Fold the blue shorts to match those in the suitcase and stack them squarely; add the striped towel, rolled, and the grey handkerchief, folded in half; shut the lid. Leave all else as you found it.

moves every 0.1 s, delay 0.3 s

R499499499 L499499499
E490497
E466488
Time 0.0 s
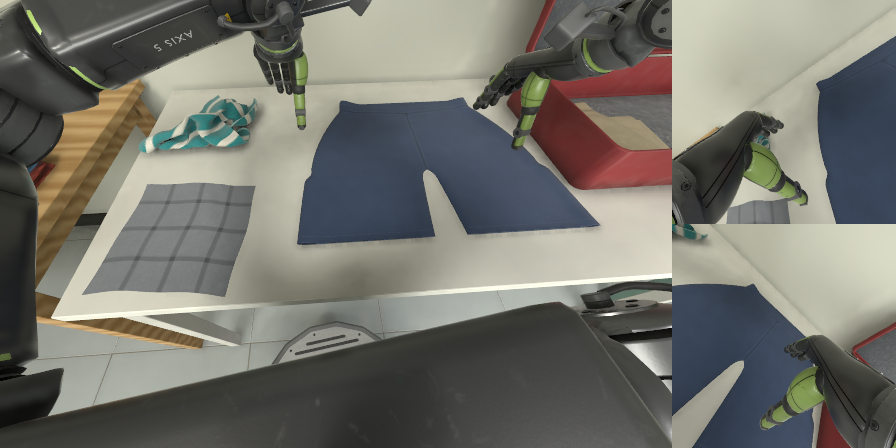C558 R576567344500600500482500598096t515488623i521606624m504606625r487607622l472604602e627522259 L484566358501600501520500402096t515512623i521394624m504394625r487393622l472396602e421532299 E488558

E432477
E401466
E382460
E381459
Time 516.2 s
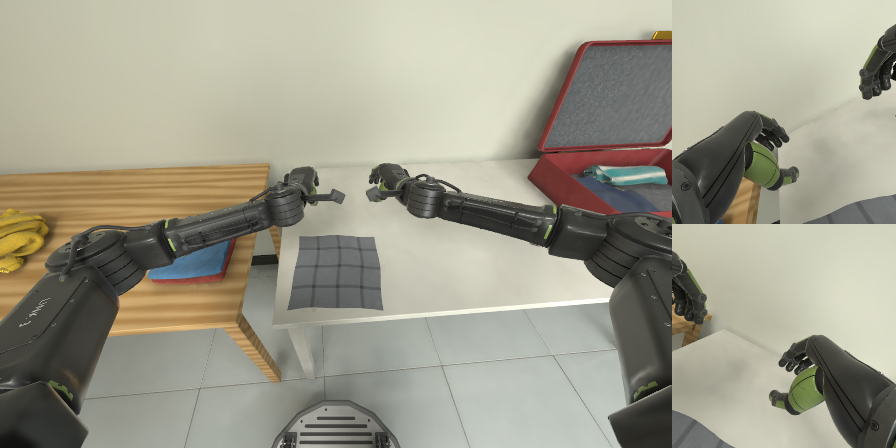C546 R531608385477586546494452587039t515520624i521574626m504574625r487575622l472577609e604565295 L486607382515586549507548413040t515481625i521425626m504425626r488425622l472423609e412578301 E500546

R497515475492503497500t500496500i500503500m500503500l500504500 L490515480492502502500t500504500i500496500m500496500r500497500l500497500
R497516476492502497500t500495500i500505500m500505500r500505500l501505500 L491516481492502502500t500504500i500496500m500496500r500496500l500496500
R498518477491502498500t500496500e499499501 L492518482491502501500t500505500i500496500m500496500r500496500l501497500
R498519478491503498500t500496500i500505500m500505500r500504500l500503500e498499502 L493518482491502501500t500505500i500496500m500496500r500495500l500496500
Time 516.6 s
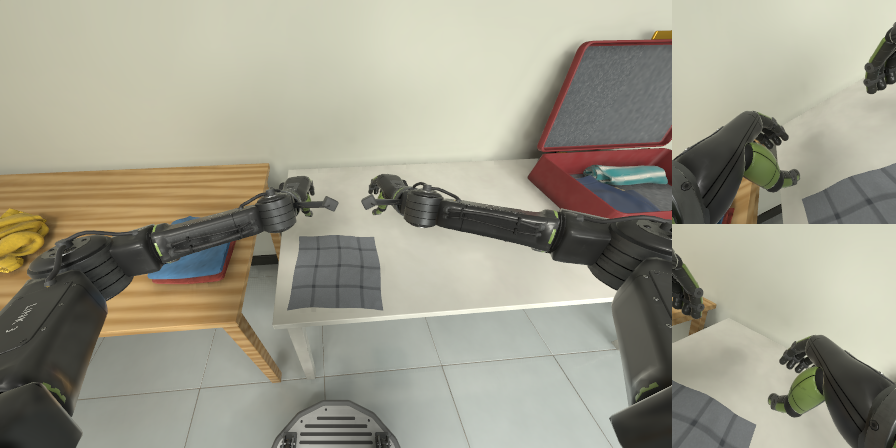C546 R530613376481590538497460592051t515514624i521580626m504580625r487581622l472583609e605566295 L482613375514591540503540408050t515486625i521420626m504420626r488420622l472418609e407578298 E500546

R498519479491503497500t500496500i500504500m500504500r500504500l500501500 L494519483491502502500t500505500i500496500m500496500r500495500l500496500
R498521480491503497500t500495500i500505500m500505500r500505500l500504499 L495520483491502502500t500505500i500495500m500495500r500495500l500495499e497499498
R499521481491503498500t500495500i500504500m500504500r500505500l500505499 L496522484491502502500t500505500i500495500m500495500r500496500l500496499
R499523482491503498500t500494500i500505500m500505500r500505500l500506498 L497522485491502502500t500506500i500494500m500494500r500495500l500495498
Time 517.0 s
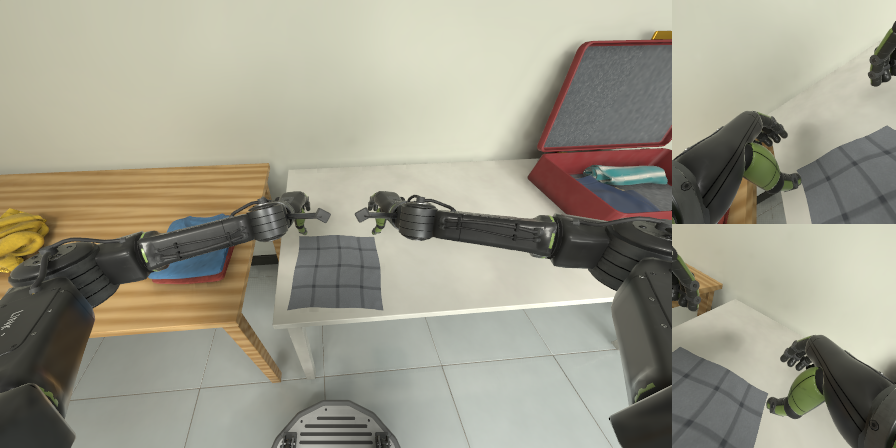C546 R529621368485595529499471596061t515509624i521585626m504585625r487585622l472587609e605566295 L479620368513595529501529404060t515491625i521416626m504416626r488415622l472413609e404579296 E500546

R500524483491502498500m500504500r500504500l500503499 L499523485491501502500r500496500
R501524485492501498500t500495500i500505500m500505500r501505500l500504499 L501524485492500502500t500505500i500495500m500495500r500495500l500497499
R501525486493501498500e495506502 L502525486493500502500l501499500
R501525487494501498500t500496500i500504500m500504500r500504500l500505498 L501525487494500502500t500504500i500496500m500496500r500496500l500498499
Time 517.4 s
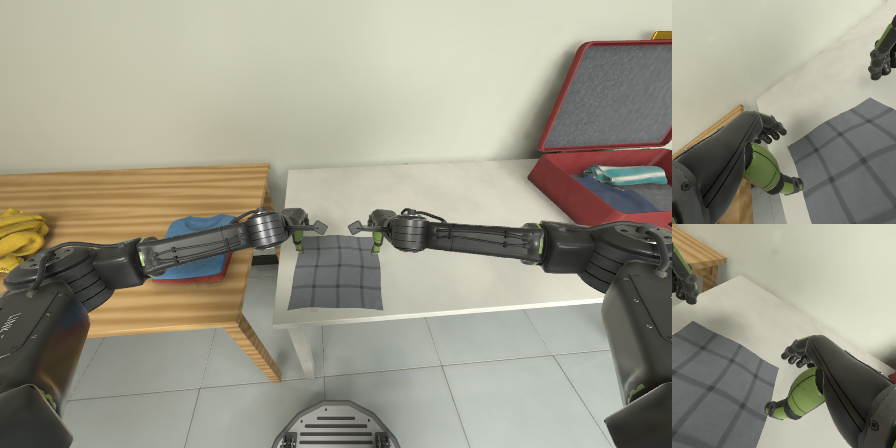C546 R529633358490598514503486599074t515502625i521591626m504591625r487592622l473592608e603570296 L478632360511598514497514401075t515498625i521408626m504408626r487408622l472406607e403580294 E500546

R500526491494500498500 L501527490495500502500l500498499
R500527494495500498500 L501527494495500502500e507508501
R500522497497500499500 L501522497e507506502
R500516498 L500515499
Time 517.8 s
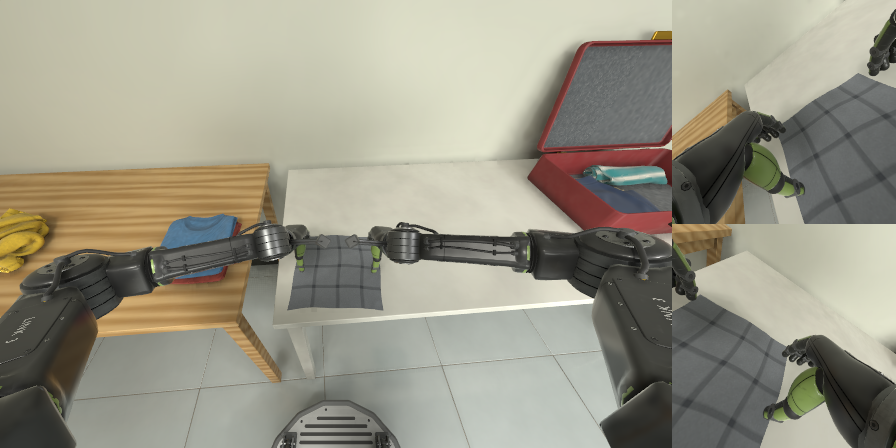C546 R530643353492600506504495600083t515498624i521596626m504596625r488597622l472598606e601572296 L478642355508600505497505400084t514503625i521404626m504404626r487404622l473405607e405584294 E500546

R500507499 L500508499
R500501499
hold
hold
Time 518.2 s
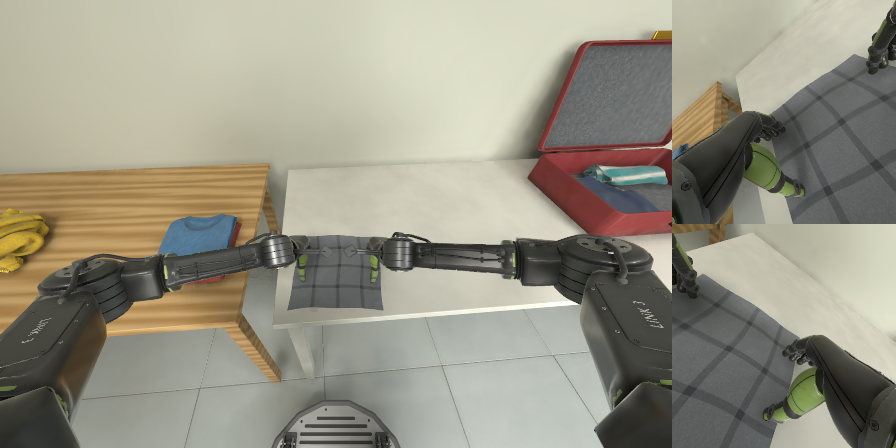C546 R530652352493600501503499600085t515497624i521597626m504597625r487597622l472598606e599577296 L478652354507600501497502400085t514504625i521403626m504403626r487403622l473405607e407587294 E500546

R500500500 L500500499
R500502500 L500501499
R500502499 L500502499
R500502499 L500503499
R500503499 L500503499
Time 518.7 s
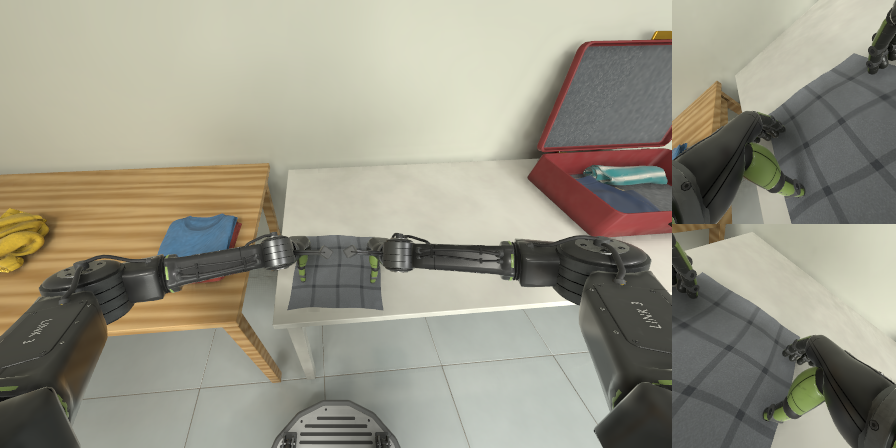C546 R530652353493600502503499600085t515497624i521597626m504597625r487597622l472598606e599577296 L478652354507600502497502400085t514504625i521403626m504403626r487403622l473404607e407587294 E500546

R499503499 L501502499
R499503499 L501502500
R500504498 L500503500
L500504499r500503500l500501500
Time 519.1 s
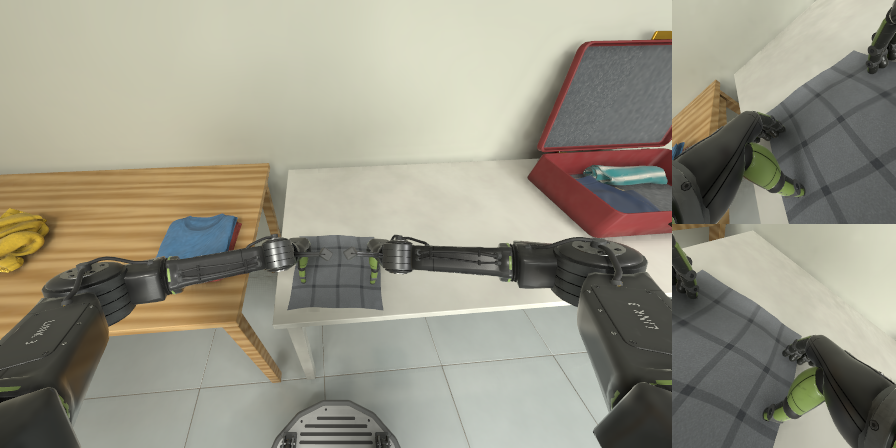C546 R530654353493600502503498600085t515497624i521597626m504596625r487597622l472598606e598578296 L479654354507600501497502400085t514504625i521403626m504403626r487403622l473404607e408588294 E500546

L500504499t501492501i499504500m500502500r500505500l500502501
Lt501485502i499507501m500504500
Rm500501501 Lt501482501i500508501m500505500
Rt501500500 Lt501487501i500504500r500502500l500501500
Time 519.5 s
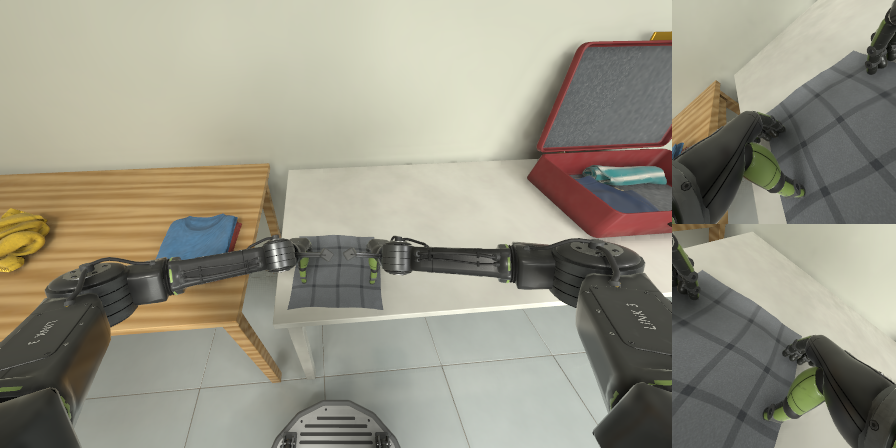C546 R530654353493600503503497600085t515497625i521597626m504597625r487597622l472598606e598579297 L479654354507600502497502400085t514504625i521404626m504404625r487406622l473407608e408589294 E500546

L498505500500500500500t501493500i500500499m500502500
L498505500t501498499r500503500l500502501
Rt500499500 Lt500499499m500501500r500503500l500502501
Rt500502500i500498500m500498501r500498500l500498501 Lr500503500l500503501
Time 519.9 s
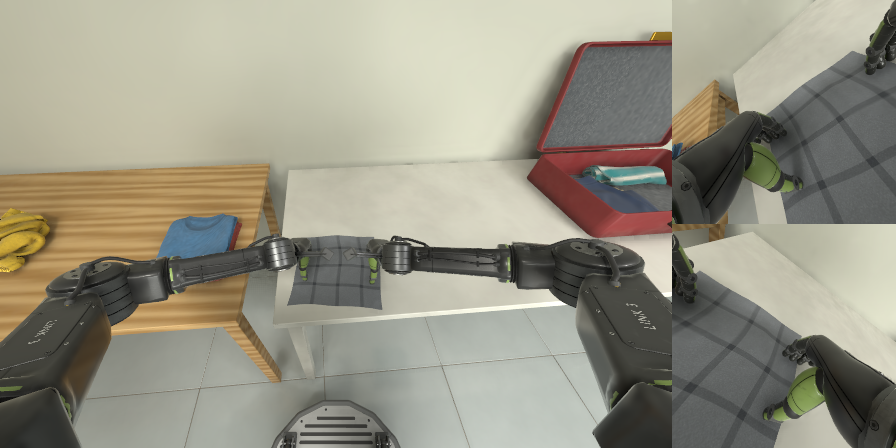C546 R530654354493600503503497600085t515497625i521597626m504597625r487597622l472598606e598579297 L479654355507600501497501400071t515495626i521411626m504408625r488409622l473408608e408588295 E500546

Rt500509501i500497500m500497500r500495500l500495502 Lt500499500r500501500l500501500
R500504498499500500500t501522501i499491501m500494500r500495500 Lt500501500i500499500r500498500l500498499
Rt501534498i499484501m500489500r500496500l500497501 Lt500501500i500498500m500499501r500496500l500496499
Rt502539495i499482500m500488499r500497500l500498501 Lt500499500i500501500m500501501r500498500l500498500
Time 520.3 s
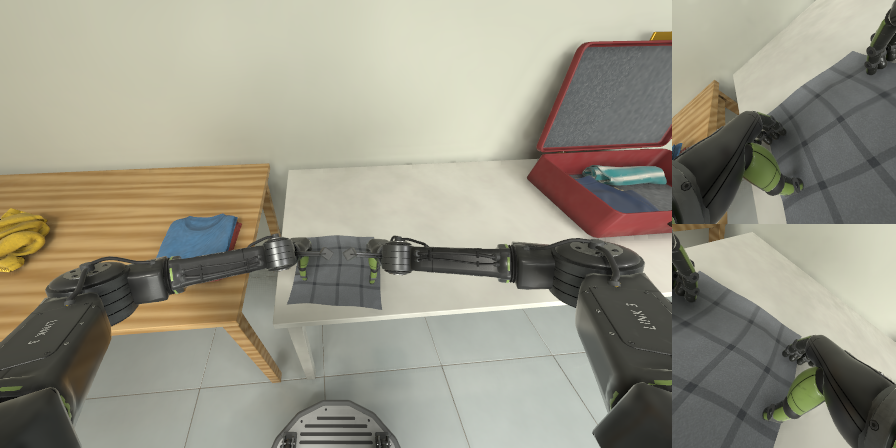C546 R530654354493600503503497600081t515499625i521595626m504596625r487595622l472596607e598579297 L479654355507600501497502400072t515497624i521410626m504409625r488412622l473411609e408589295 E500546

Rt502531493i500485498m500489499r500493500l500495502 L499504498t500495500i500502500m500502500r500505500l500505501
R500503499t501519493i500482496m500481499r500483500l500483501 Lt500488500i500506500m500503500
R500503497t500502499i500488497m500485499r500481500l500480501 Lt500483500i500507500m500505500
R500503497t499493503i500496499m500490500r500484500l500485499 Lt500487500r500503500l499500499
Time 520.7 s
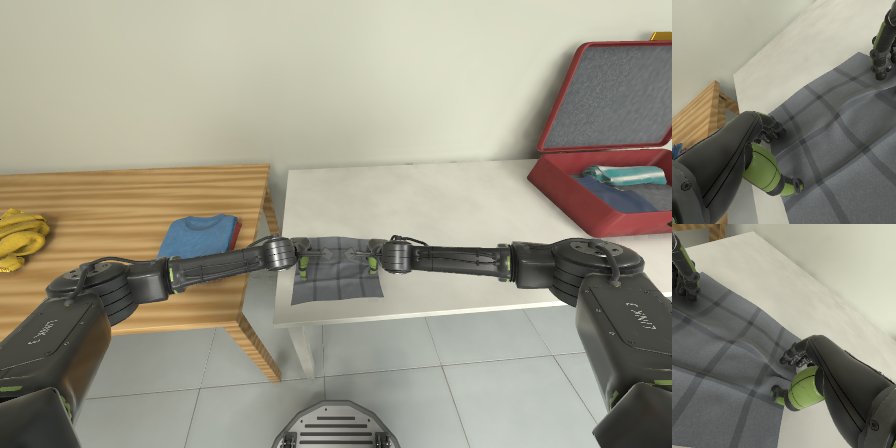C546 R529654354493600503503498600028t517537621i520577626m504583624r487589622l472591609e598579297 L479654355507600502497502400072t515497624i521410626m504410625r488411622l473410609e408589294 E500546

R500503498t499490504i500501501m500496501r500490500l500491499 Lt500492500i500503500m500505500r500504500l499501499
R500504498t499491503i500502501r500494500 Li500502500m500505501r500506500l499502498
Rt499494502i501502501r500496500l500497500 Lt500497500r500505500l499502498
Rm500500502 Lt500498500m500503500r500504500l499502499
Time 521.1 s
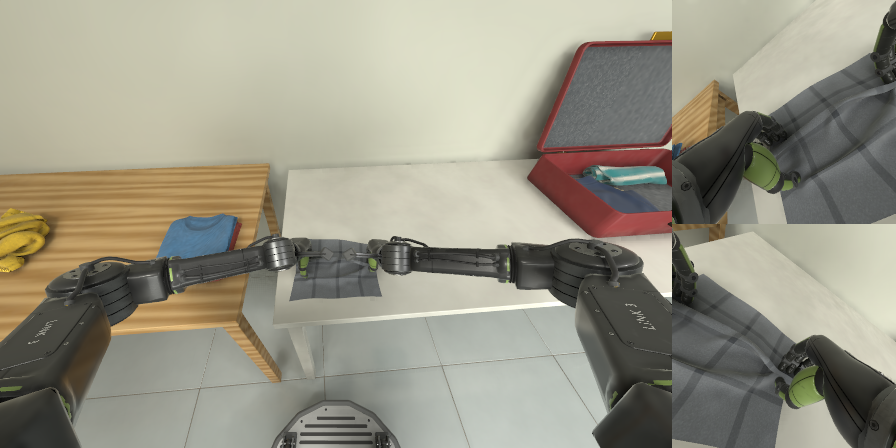C546 R529654353493600503503497600014t516538621i520565623m504568623r487570622l472571609e598579297 L479654354507600501497501400057t515487624i521416626m504414625r488416622l473417611e408589294 E500546

Rt499492502i500504501m500504502r500502500l500503501 Lt500501500m500501500r500501500l500498500
Rt499483502i500512501m500513502r500512501l500510502 Lt500504500i500497500m500498500r500495500l500494500
Rt499475502i500518501m500518502r500518500l499518501 Lt500507500i500495500m500496500r500491500l501494500
R501505498t500476501i500516500m500519501l500518499 Lt500508500m499495500r500492500l500493499
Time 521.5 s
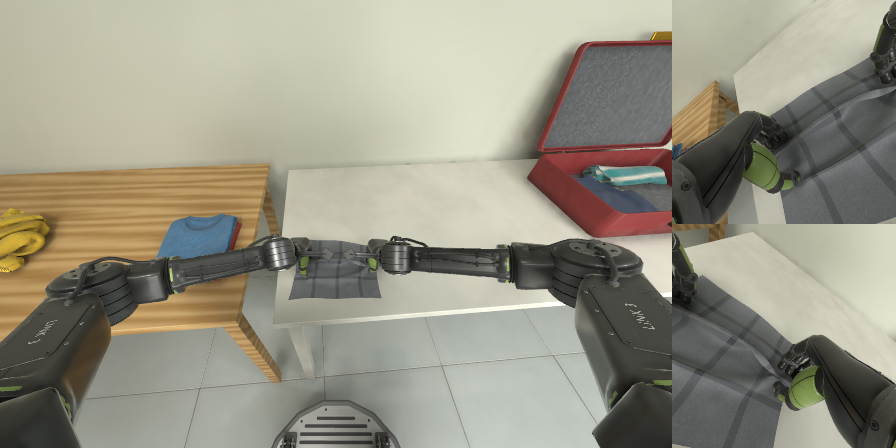C546 R529654354493600503503497600020t516532623i521568625m504567624r487565622l472567609e598579297 L479654355507600501497502400054t515486624i521418626m504417625r488422622l472420610e408589294 E500546

Rt500478500m500516500r500512499l501511498 Lt500508500
R501505497t500483499m500512500 Lt500507500m500496501
R501505497500500500500t500487499 Lt500507500m500497501
R501504497t500497500i500497500m500500501r500499500l500499500 Lt500502500i500502500m500500501r500502500l500502500
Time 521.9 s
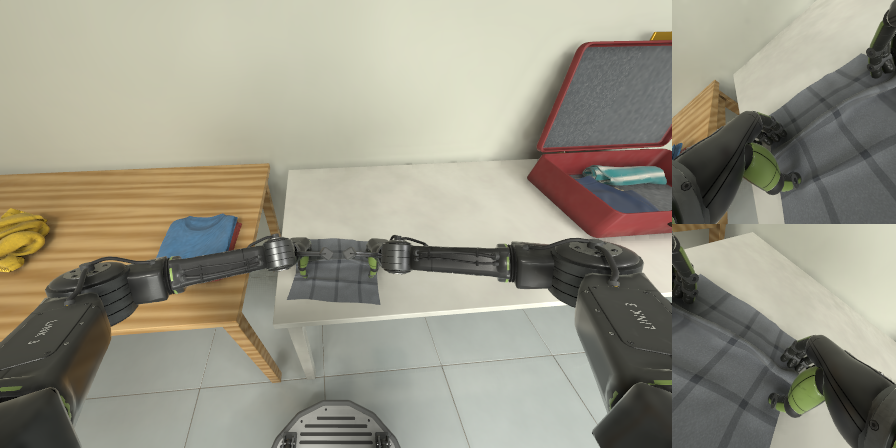C546 R529654354493600503503498600061t515510624i521587625m504586625r487584622l472588610e598579297 L479654355507600501497502400062t515491624i521413626m504414625r488413622l473411609e408589294 E500546

Rt500513501i500495500m500497501r500495500l500496500 Lt500493500m500501500r500506500l500506500
Rt501529499i500488500m500492500 Lt500483499i500506500m500504500
Rt502540494i500483498m500488499 Lt501473498i500510500m500506500
R501505499t502536493i500483498m500487499r500495500l500496500 Lt502474496i500511499m500508499r500503500l500502500
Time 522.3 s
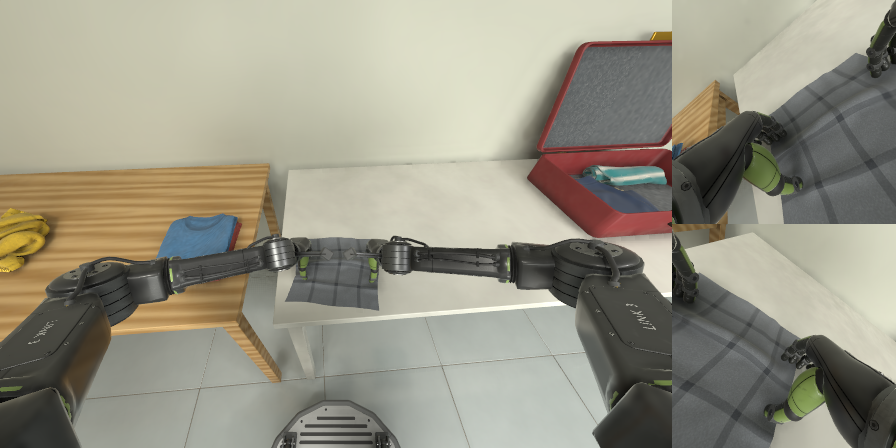C546 R529654353493600503503497600070t515503624i521585625m504590625r487586622l473587610e598579297 L479654355507600502497502400065t515495624i521415626m504413625r488415622l473414609e408589294 E500546

Rt501519495i500487498m500487500r500489500l500489500 Lt501484497i500509498m500509499r500506500l500506500
Rt500501501i500494500m500489501r500487500l500487500 L499504497t500497499i500506499m500509500r500509500l500509500
Rt499492503i500499500m500492501r500488500l500488500 L499504497t499504502i500502500r500509500l500508500
R501504496t499490504i500501501r500492500l500492500 Lt499506502m500504501l500506500
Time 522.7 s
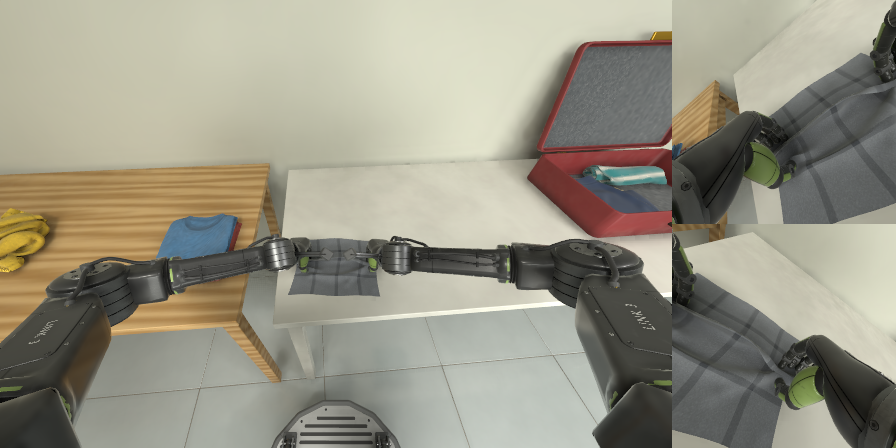C546 R529654353493600503503497600012t517543618i521565623m504576623r487578622l473580609e598579296 L479654355507600502497502400028t517467621i521427625m504421624r488421622l472419609e408589294 E500546

Rt499492503r500494500l500495500 Lt499505502i500499501r500504500
Rt499495502i500501501 L499505497m500502501r500503500l500503500
R500505498t499493502i500504501m499502502r500501500l500502500 Lt499507501i500498500m500500501r500500499l500499500
Rt499486502i500510501m499508502r500510500l500509500 Lt499512501i500494500m500496501r500494500l500494501
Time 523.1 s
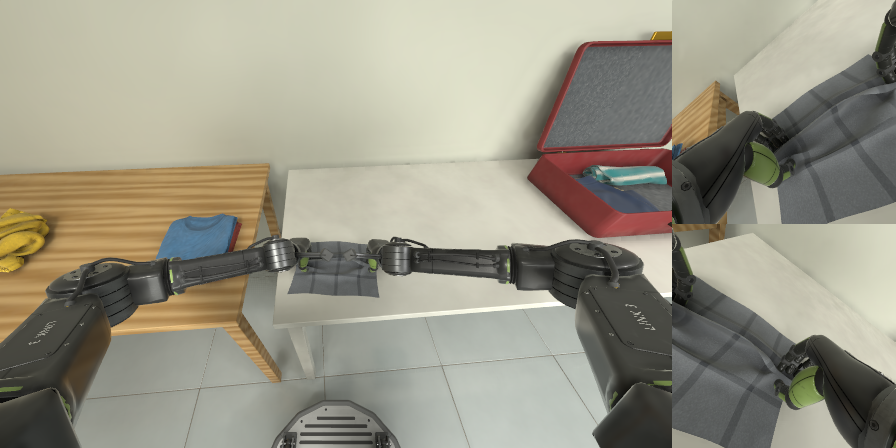C546 R529654353493600504503497600016t516535622i521564624m505568623r487566622l472567609e598579296 L479654355507600502497503400027t516469622i521428625m504427624r488430622l472428609e408589294 E500546

R501505497t499480502i500515501m500512502r500511500l500514500 Lt499516501i500492500m500493501r500489500l501491500
R501505497t500480502i500513501m500513502r500511500l500513500 Lt500515501m500493501r500490500l500491500
R501505498t500481501i500507500m500511501r500508500 Lt500514501m500493501
R501505498t500484501m500508501 L499505498t500512501m500494501r500498500
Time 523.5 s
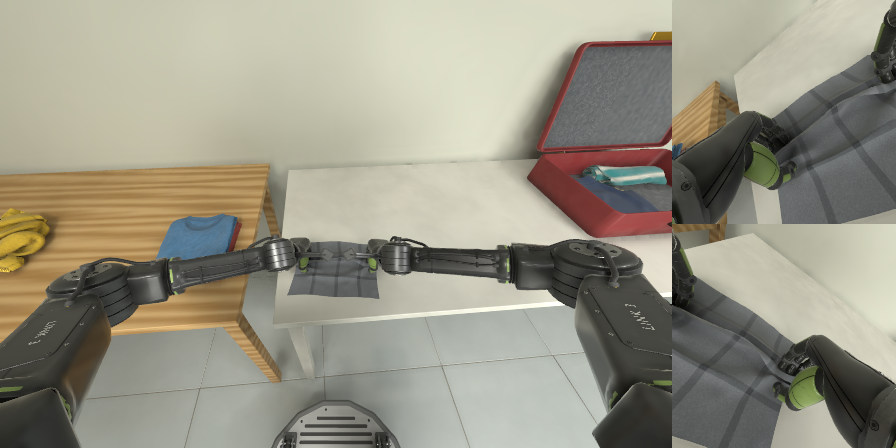C546 R529654354493600503503497600025t515530623i521571625m504570624r487571622l472573610e598579297 L479654355507600502497503400034t515474623i521425625m504426624r488427622l472424610e408589294 E500546

Rt499486500m500506501 Lt500511501m500494501
R501504497t499495500i500498500m500500501r500499500l500498500 L499505497t500505501i500502500m500499501r500502500l500502500
Rt500509500i500497500r500495500l500495500 Lt500494500r500506500l500506500
Rt501524498i500491499m500495500 L499505497t501484499i500506500m500504500
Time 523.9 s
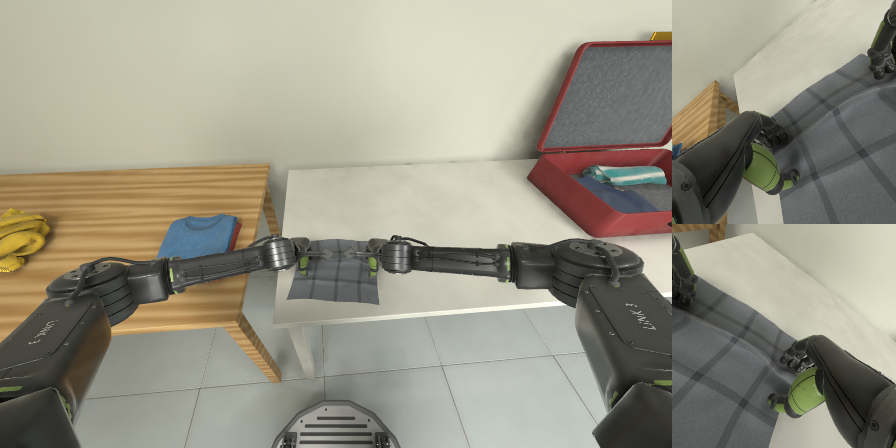C546 R529654354493600503503497600054t515512624i521581626m504582625r487580622l472583610e598579297 L479654355507600502497502400051t515486624i521420625m504420624r488419622l472417609e408589294 E500546

Rt502535493i500486498m500492499 Lt501475496i500510499m500507499
Rt503532491i500485497m500490498r500498500l500497500 L499504498t502474494i500512498m500508499r500502500
R500504498t501516495m500491499r500494500l500494500 L499504498t501481495i500511498m500509500r500505500l500504500
Rt500500501i500497500r500493500l500493500 Lt500495499i500505499r500506500l500506500
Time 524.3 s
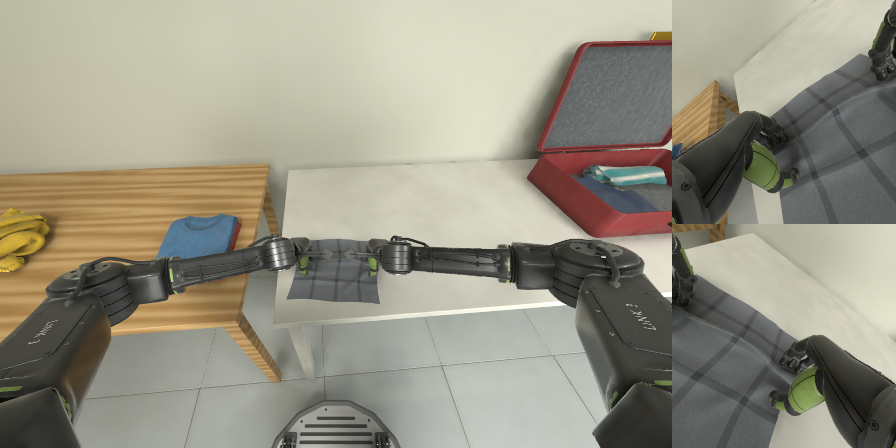C546 R529654354493600503503497600027t516532622i521571625m504578624r487576622l472578610e598579297 L479654355507600502497502400033t516473623i521427625m504422624r488425622l472423609e408589294 E500546

Rt499492504i500501501m500498501r500495500l500496500 L499504497t499504502i500500501m500503501r500504500l500504500
Rt498485505i500505502m500500502r500499500l501500500 Lt499513504i500496501r500501500l500501500
R500504497t498481505i500507502m500501502r500502500l500502500 Lt499517505i500494502m500499502r500499500l500498500
Rt499486503i500504501m500499502r500499500l500500499 L499505497t499512503i500497501m499500502r500501500l500501500
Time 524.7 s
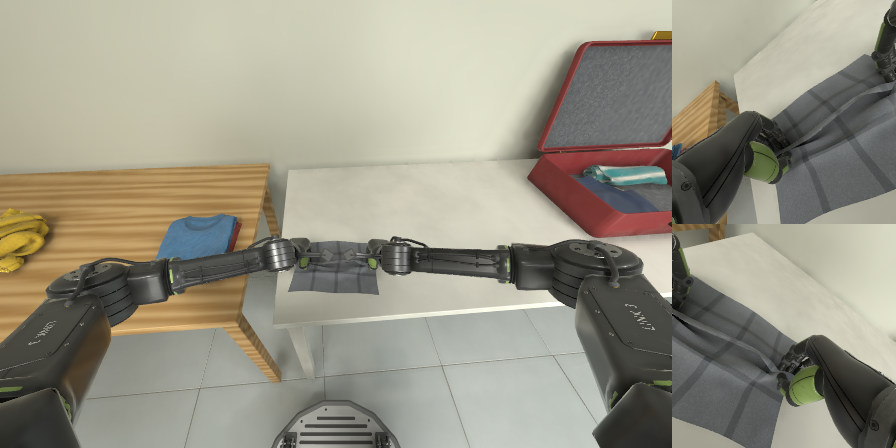C546 R529654353493600503503497600008t517543619i521563623m504569623r487570622l472571610e598579296 L479654355507600502497503400011t516459620i521436623m504430623r488430622l472428610e408589294 E500546

Rt499491502i500503501m500499502r500499500l500499500 L499505497499500500500t499503501m500498501r500504500l500504500
R501505497500500500500t500495502i500499501r500496500l500497500 L499506497t500494499i500504499m500499500
Rt500505499i500496499r500495500l500495500 Lt501484496i500509498m500502500
Rt501518495i500489497m500496499r500495500l500495500 L499505498500500500500t503473490i500515496m500506499
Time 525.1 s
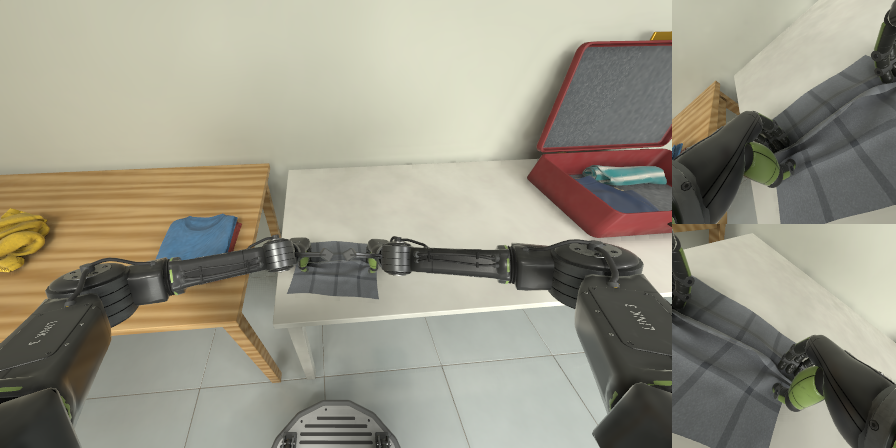C546 R529654354493600504503497600024t515529623i521569625m504569624r487569622l472572609e598579297 L479654355507600503496503400024t516470623i521432625m504430624r488431622l472429610e408589294 E500546

Rt503529488i499484494m500492497l500496500 Lt503475488i500514495m500508498r500501500l500501500
R500504497t503527488i499485495m500492498r500498500 L499505497t502483491i500511496m500508498r500503500l500503500
R500503497i500489496m500494499r500498500l500498500 Lt502483492i499512496l500504500
Ri500488496m500494499r500498500l500498500 Li499513496m500506499r500502500
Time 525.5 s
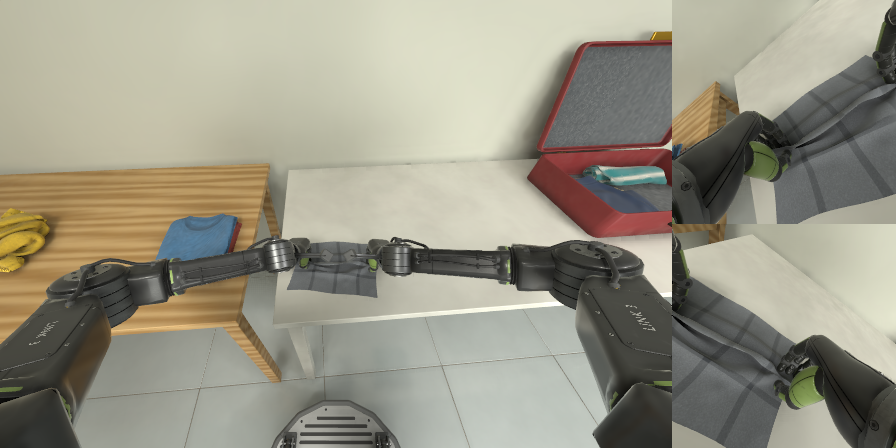C546 R529654353493600504503496600007t516541621i521561623m504566623r487564622l472567609e598580296 L479654355507600503496504400002t517454619i521440623m504433623r488434621l472432610e408589294 E500546

R500504498500500500500t502517491i499486495m500493498r500498500l500497500 Lt502482491i499514495m500506499r500502500l501503500
Ri499485495r500497500 L499505497500499500500i499515495m500507499
R501505497t502518491i499484495m501493499l500498500 Lt502482490i499516495r500502501l500502500
hold
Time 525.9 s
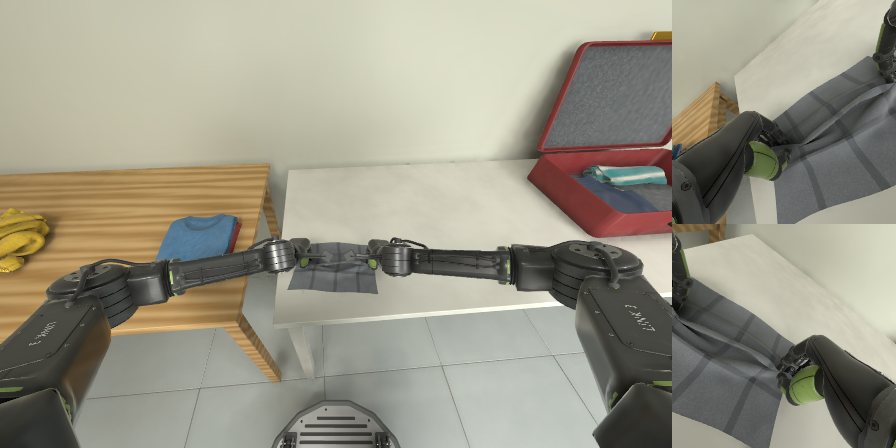C546 R529654354493600505503495600000t517547619i521560624m504562623r487561621l472563609e598580296 L479654355507600503496504400000t517452619i521439624m504436623r488438621l472436610e408589294 E500546

R501505497t502519490r500499500l500498500 Lt503481489i500517494m501507498r500502500l500502500
R501505497500501500500t503520490i500483494m500492498r500498500 Lt503480489
Rl501498500
R501505497499500500500t502521489i499482493r500498500 Li500517494m500507498r500501500
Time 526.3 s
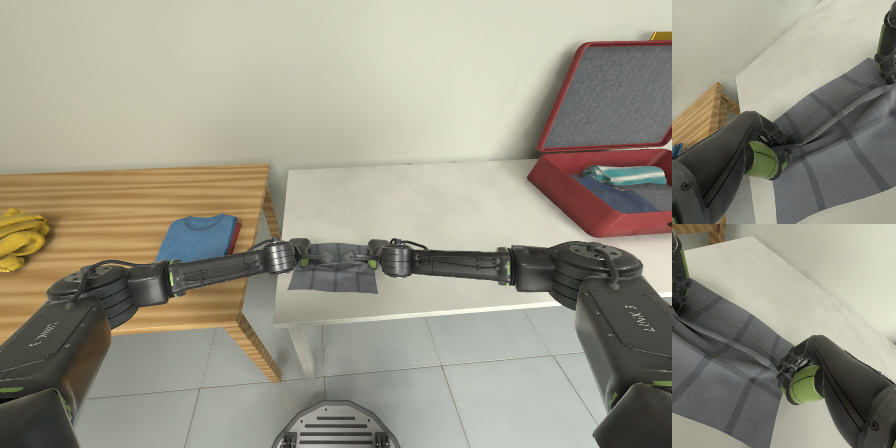C546 R529654354493600506503495600000t517547619i520560625m504561624r488559621l472561609e598580296 L479654355508600505497505400000t516453619i520439624m504437623r488440622l472438610e408590294 E500546

Ri499481493l500498500
R501505498m500492497r500499500
Lt502479489i499518493r500501500l500501500
Rt502522488i498481492m500492497r500499500l500499500 L499505497
R501504497 Lm500507498
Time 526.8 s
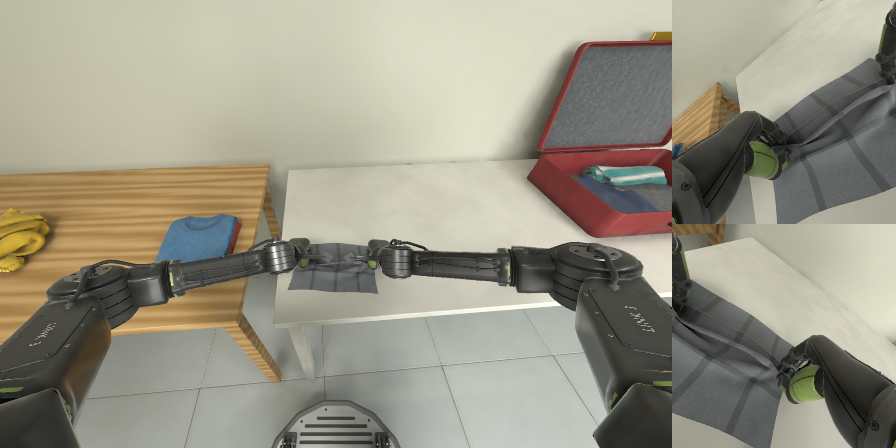C546 R529654354493600506503494600000t517547620i521560625m504560624r487556621l472558609e598580296 L479654355508600505497505400000t517453620i522440625m504438623r488441621l473439610e408590294 E500546

Rm501492497 Lt502478488
Ri500480492 Li498519493l500501500
Lr500501500
hold
Rt502523488r500499500 Lm501507498
Rm500491497
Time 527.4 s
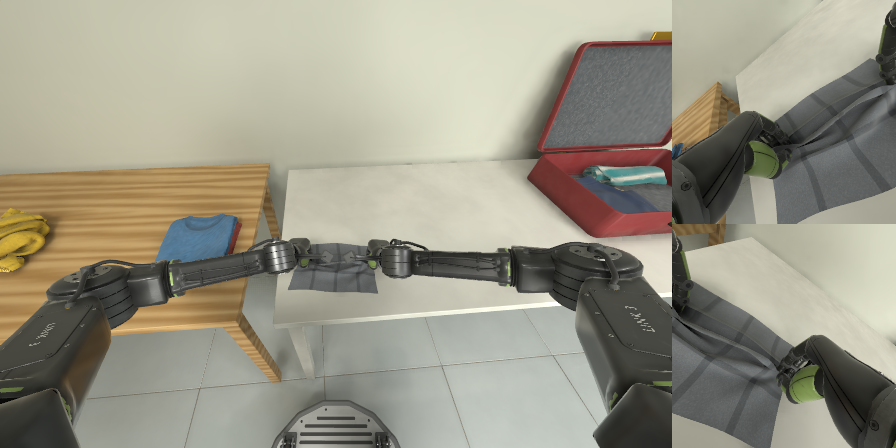C546 R529654354493600506503494600000t518547620i522560625m504560624r488555621l472557609e598580296 L479654355508600505497505400000t518453620i522439625m504439624r488442621l472441610e408590294 E500546

Rl500499500 Lt502477487i498520492l500501500
Lm500507497
Ri496480492
Lr500501500
Rr500499500
Rt503523487 L498505497499500501500
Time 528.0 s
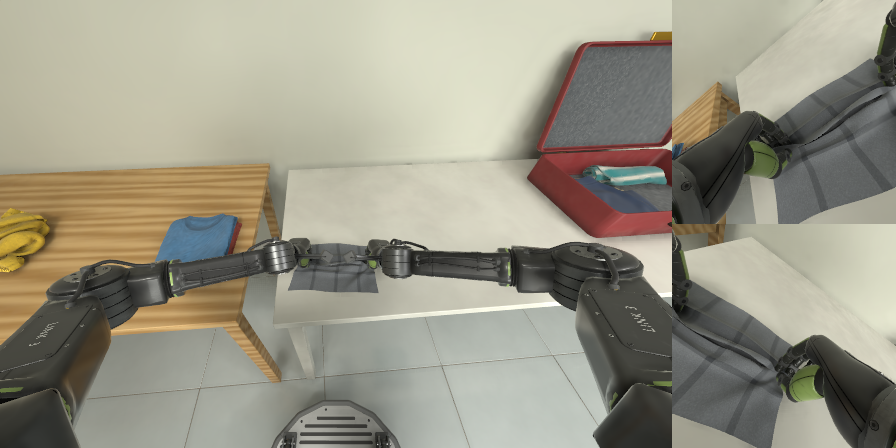C546 R529654354493600506503494600000t517548620i523560626m504559624r488554621l472556609e598580296 L479654355508600505497505400000t518453620i522439625m504439624r488443621l472442610e408590294 E500546

Rm501491497l500499500
R501503498i498479491 L498504497
R501502498 L498502497
R501499498 L499499498
R501496498498500500500t503523487i494482492 L499496498
R501493498t503523487r500499500 L499493498
R500491499m500490496 L499491499m500505498
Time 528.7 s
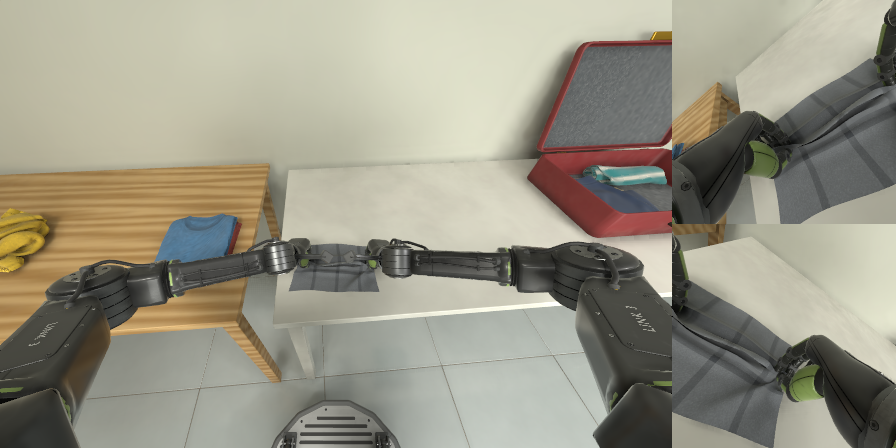C546 R529654353493600506503494600000t517548620i526557625m505558624r488554621l472555609e598580296 L479654354507600504497505400000t518452620i522439625m504440624r488444621l472442609e408590293 E500546

R500491499i497481492 L500491499
R500491499499500500500l500499500 L500491499499500500500i498521492
R500492499 L500491499
R500492500t505523487i496480491 L500491500m500503499l500501500
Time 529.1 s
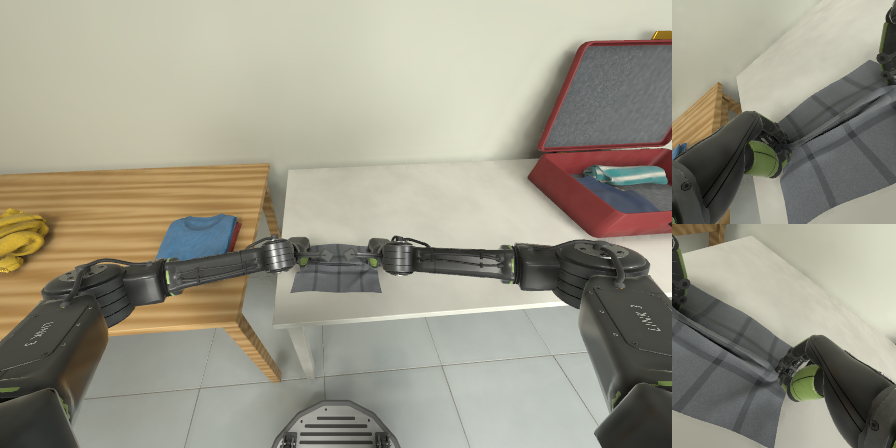C546 R529652352493600504503496600000t514549620i522558625m504559625r488553621l472555609e599579296 L479652354507600504497504400000t518452620i522439625m504444622r488444621l472442609e407588293 E500546

R500493499r500499500 L500492500t502477487r500501500
R500494499 L500494499i500522491
hold
R501498499499500500500 Lt502477487m501504499
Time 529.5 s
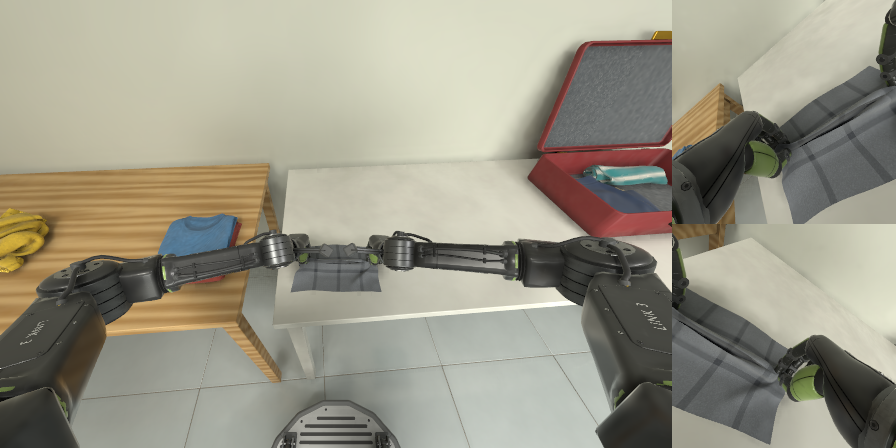C546 R529648353493600503503497600000t513549620i522558625m504559625r488553621l472554609e600577296 L479648354507600503497503400000t517452620i520439626m504444622r488444621l472443610e407587294 E500546

Ll500501500
R500499500 Lr500501500
hold
hold
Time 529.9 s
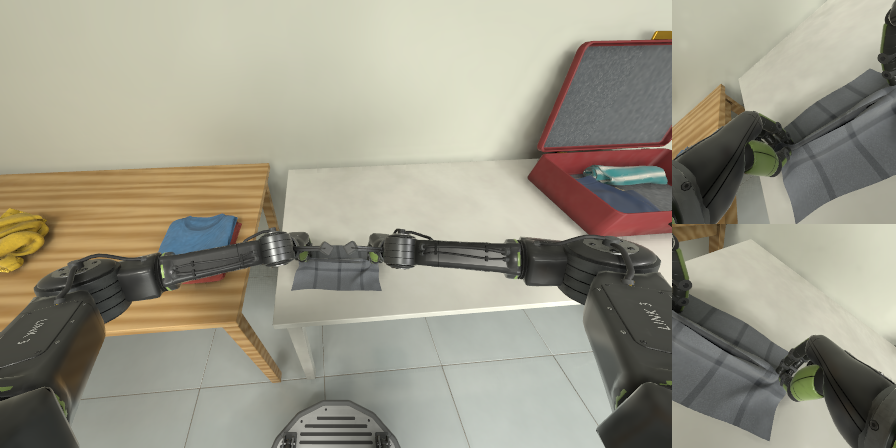C546 R529647352493600503503498600000t513549620i520558625m504559625r488552621l472554609e600576296 L479647354507600503497503400000t518450620i526439626m504444622r488445621l472443609e407586294 E500546

hold
R500500499
hold
hold
hold
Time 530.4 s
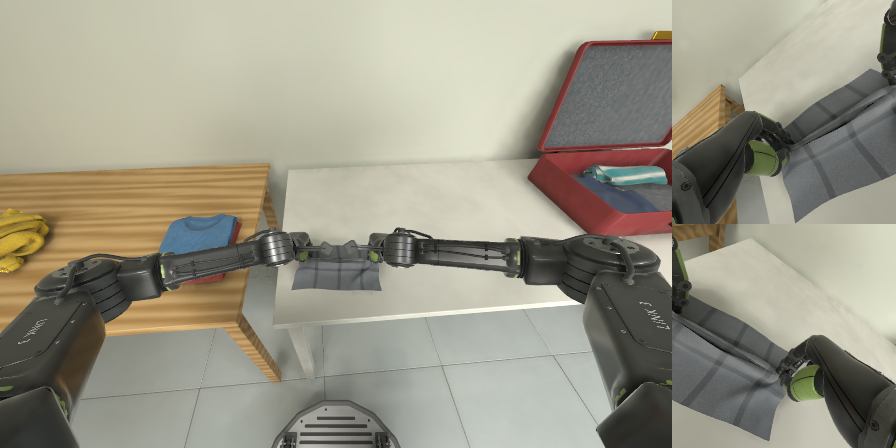C546 R529647353493600502503498600000t512549620i520558625m504559625r488552621l472554609e600576296 L479647354507600503497503400000t518450620i526439626m504444623r488446621l472444609e407586294 E500546

R500496499501500500500 L499495499
R500492499 L500492499
R501488499502500499500 L500488500501500501500
R500485499e503491501 L500485500502501501500
R500484499502500500500e503490501 L500483499502501500500
